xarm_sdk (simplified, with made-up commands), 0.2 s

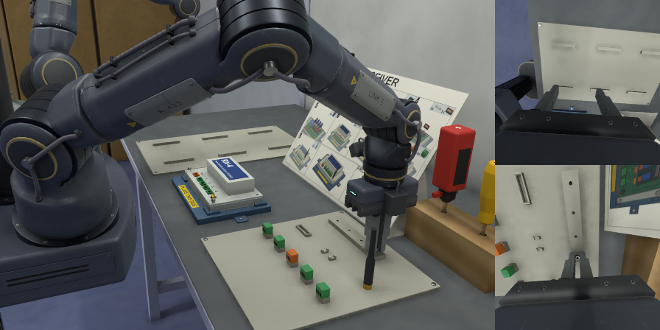R 545 -312 24, 0 0 -100, 100 0 0, 8. L 393 326 166, 0 0 -100, 100 -1 0, 72. Base. Camera 82 -869 443, 35 86 -37, 93 -37 0
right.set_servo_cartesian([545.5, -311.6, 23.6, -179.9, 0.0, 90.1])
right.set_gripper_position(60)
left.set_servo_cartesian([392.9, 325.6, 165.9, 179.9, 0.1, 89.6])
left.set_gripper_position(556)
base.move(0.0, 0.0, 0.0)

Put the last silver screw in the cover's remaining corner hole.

right.set_servo_cartesian([545.5, -311.4, 55.7, -179.9, 0.0, 90.1])
right.set_gripper_position(0)
left.set_servo_cartesian([392.8, 325.5, 166.0, 179.9, 0.1, 89.6])
base.move(0.2, 0.1, 0.0)
